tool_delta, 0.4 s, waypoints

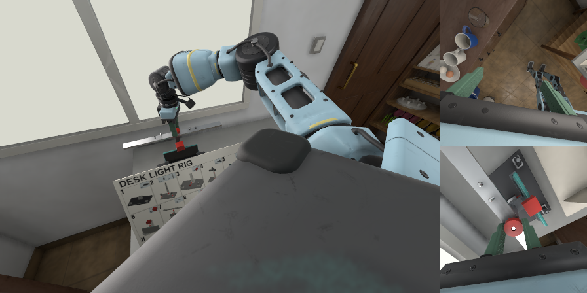R -186 399 526, -1 100 1, 2 1 -100, 32. L -560 226 -228, 0 100 0, 66 0 75, 110. Base. Head -49 43. Camera 1441, 0 68 73, 100 0 0

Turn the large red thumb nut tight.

R500501501500501500510 L500500500 B500500500 E500500
